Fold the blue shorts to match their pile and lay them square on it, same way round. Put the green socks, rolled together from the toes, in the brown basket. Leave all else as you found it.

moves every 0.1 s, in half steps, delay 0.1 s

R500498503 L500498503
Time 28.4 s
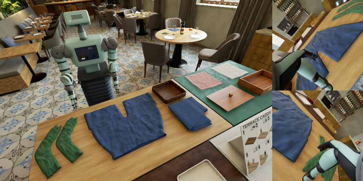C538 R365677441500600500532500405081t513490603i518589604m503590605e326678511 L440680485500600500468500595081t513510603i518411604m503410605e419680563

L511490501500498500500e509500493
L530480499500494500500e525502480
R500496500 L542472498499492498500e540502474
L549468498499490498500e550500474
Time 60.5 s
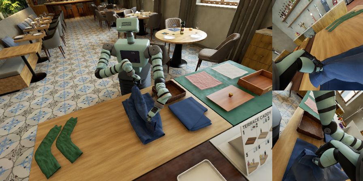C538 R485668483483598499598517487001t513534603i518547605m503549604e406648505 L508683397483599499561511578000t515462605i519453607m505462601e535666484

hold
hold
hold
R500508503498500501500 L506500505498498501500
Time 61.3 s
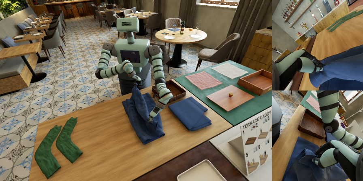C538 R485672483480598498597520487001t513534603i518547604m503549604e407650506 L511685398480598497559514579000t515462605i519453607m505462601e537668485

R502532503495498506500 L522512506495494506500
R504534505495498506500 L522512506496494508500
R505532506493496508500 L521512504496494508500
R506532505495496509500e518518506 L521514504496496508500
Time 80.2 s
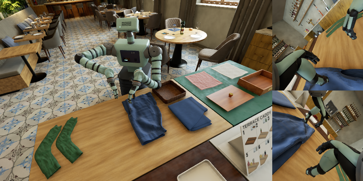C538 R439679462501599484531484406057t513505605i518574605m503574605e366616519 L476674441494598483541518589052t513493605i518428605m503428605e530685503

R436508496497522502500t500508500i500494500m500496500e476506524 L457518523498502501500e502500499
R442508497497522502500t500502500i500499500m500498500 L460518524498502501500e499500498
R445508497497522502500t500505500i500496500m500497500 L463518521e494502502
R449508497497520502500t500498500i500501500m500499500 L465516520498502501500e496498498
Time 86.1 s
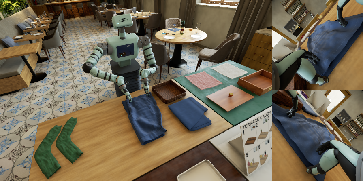C538 R465708479506599490554488417051t513508605i518571605m503571605e383633505 L507708498503599488473512595052t513493605i518428605m503429605e533688590

R501500502 L501500502
R501502502 L501502502
R501504502 L501504502
R500504500 L501504502
R500502500
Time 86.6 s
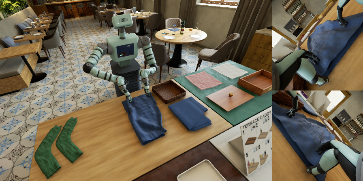C538 R465709479506599490554488417051t513508605i518571605m503571605e383634505 L507709498503599488473512595052t513493605i518428605m503429605e533688590

R501502502 L500500503
R500502503
R500504503 L500500500
hold
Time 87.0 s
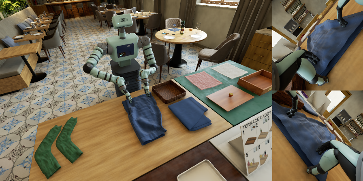C538 R465710479506599490554488417051t512508605i518571605m503571605e383634505 L507710498503599488473512595052t513493605i518428605m503429605e533688590

L500500500
Rt501499500
L501502502
hold
hold
Lt500499500
Rt502499500 L500502500
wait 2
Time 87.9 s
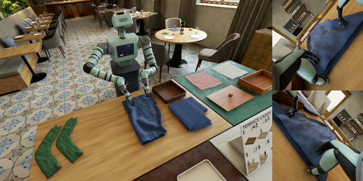C538 R465710479506599490554489417051t512508604i518571605m503571605e384634505 L507710498503599489473512596052t512493604i518428605m503429605e533688589

hold
Rt501505500i500495500m500495500 Lt500494500i500505500m500505500
hold
Rm500495500 Li500505500m500505500
Rt501516499i500492499m500496499 Lt501499500i500501500m500501500
Rt503529494i499484497m500492498 Lt501485499i500509499m500505499
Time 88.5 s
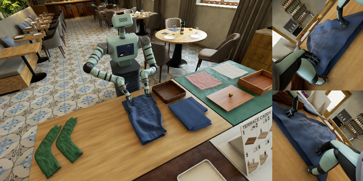C538 R465710479506599490554489417045t512509604i518567605m503567605e384634505 L507710498503599489473512596045t512491604i518433605m504433605e533688590

Rt503533491i499481495m500490497 Lt502473495i499517497m500509498
R500500500t503528489i500481494m500487497 L501502502t504461487i499524493m500513496
R498500501t501512496i500489497m500491499 Lt503470488i499520493m500514496
R498500504t499500502i500495500m500496501 L500498503t501487495i500510497m500509498
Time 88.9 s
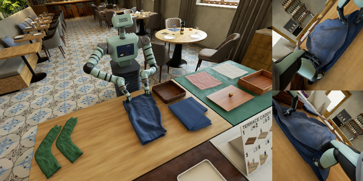C538 R465710478506599490554488417002t515538599i518551603m503555602e384635505 L507710498503599489473512595003t515463599i517451602m504444602e533688590

Rt499497502i500497500 L500500503t500498501i500505500m500503501
R500502503t499496502i500497500 L501502502t499503503i500503501m500501502
R500504500t499496502i500498501m500498501 Lt499504502i500501500
Rt499496502i500500501m500499501 Lt499504502i500501501
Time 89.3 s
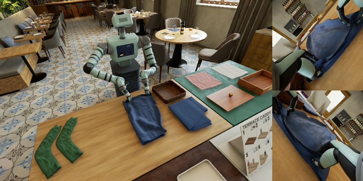C538 R465710478507599489554488417005t514534601i518551604m503553604e384635506 L507710498503599488473512595003t514465601i517451603m503448603e533688590

R500504503t499496502 L501504502t499503502i501500501m500501501
Lt499504501i501499501
Lt500503501
Rt500497501i500501501 Li500498501m500500501
Rt499495501i500503501m500502501 Lt500505501i500495501m500497501
Rt499492501i500506501m500503501 Lt499507501i500493501m500495501
R500504503t499492501m500504501 L500504500t499508501i500492501m500494501
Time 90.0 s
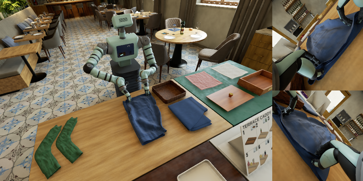C538 R465710478507599489554487417009t513530603i517550605m503553605e384635506 L507710498503599488473513595007t513470603i517452604m504449604e533688590

Rt500491501i500507500 Lt499508502i500492501m500494501
Rt500490502i501506501m500504501 Lt500509502i501493501m500495501
Rt500490502i501505501 L500502503t500510502i501494501m500496501
Rt500489502i501504501m500504501 Lt500510502m499497501
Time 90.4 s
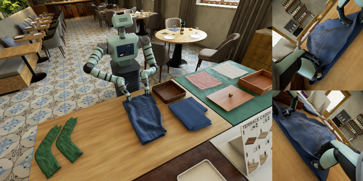C538 R465710478507599489554487417016t513527603i518556605m503555605e384635506 L507710498503599488473512595017t513473603i518444605m504444605e533688590

Rt500498501i500497500m500497500 L500504503t500502501i500503500m500504500
R497502502t500499501i500495500m500496500 Lt500500501
Rt500497501i500497500m500498500 Li500505500
R500504503t501510498i499493498m500496499 Lt500496499i500504499
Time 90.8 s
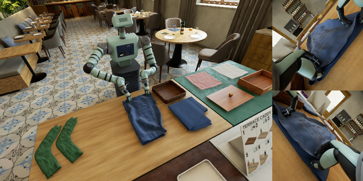C538 R465710478507599490554488417015t513527604i518554605m503554605e384635506 L507710498503599488473512595015t513473604i518445605m504446605e533688590

Rt502521492i499486495m500492497 L501504502t502483494i499511496m500506498
Rt502522490i499485494 Lt503475489i499517493m500509496
Rt503525486i499481492m501490496 Lt504472485i499519492m500511495
R497504502t503525485i499480491m501489495 Lt503475485i499517492
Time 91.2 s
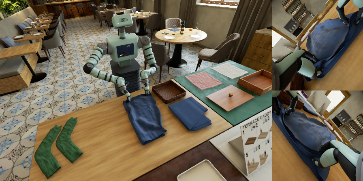C538 R466710478507599489554488417002t514536602i517550604m503552604e384635506 L507710498503599488473512595002t514464601i517452603m504449604e533688590

Lt503475485i499518492m500510496
Rt502526484i496480490m500488495 L501504502t503474484
Li498518491m501511496
Rt503527484 Lt504472483i499519490
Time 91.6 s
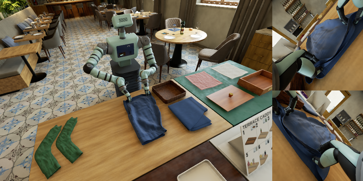C538 R465710478507599489554487417000t515537601i520549604m504551604e384635506 L507710498503599488473512595000t514464602i517453603m503451603e533688590

Ri497479490m500488495 Lm501510496
hold
Rt503527483i497478489m501487494 Li498520491m500511496
hold
Li498520490
Rt503528483 Lt503470482i498520489m501511495
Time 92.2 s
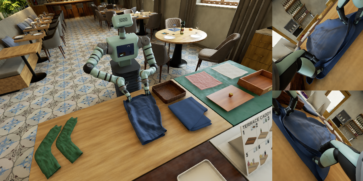C538 R465710478507599489554487417000t515537602i519549605m505550604e384635506 L507710498503599488473513595000t515465602i518454604m503453604e533688590

hold
Lm502511495
R500500500 L501498502i498521489
R500488497 L502486499
R502476496504500502500 L504474495503500500500t503469481
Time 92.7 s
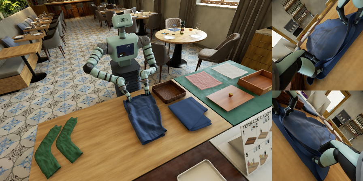C538 R466710478507599490554488417000t515537602i519549605m505550605e384635506 L507710498503599488473512595000t515464603i518453604m504453604e533688590

R502466493 L505466494504500502500
R502462493502500503500i497477489 L502462493504500502500m500510495
R504460492502500503500 L504460492e502484473
R506460488504502502500t503528482 L507462489503498500500i498522488e515474468
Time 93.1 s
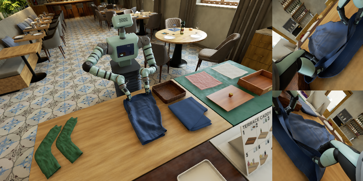C538 R466703476505600492554491417000t515537602i519549605m505549604e384630505 L508703496502600491473510596000t515464603i518453604m505454604e532686586

R506460485505502504500t503529482i498477488m499487495 L507462487506498501500e516470465
R508462484505500504500 L508460484507500502500
R508462484505500504500m500487494 L508460481507500502500t502468480m499511494
R508462481505500504500i499476488 L507464479507500502500e500472464
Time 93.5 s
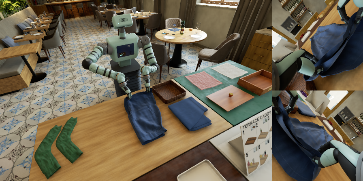C538 R467695473503600496554495416000t514537602i517549605m503548605e385623504 L510695492501600495472505596000t516464603i518453605m505454604e534681580

R508464478506500505500m501488494 L508466481507500502500e515464463
R510466477506500505500 L510466480507500502500t502469480i499523488e516462465
R510470480505500504500t504530481i499476487 L510468480506500501500
R508472481504500502500m501488494 L510472480506500501500
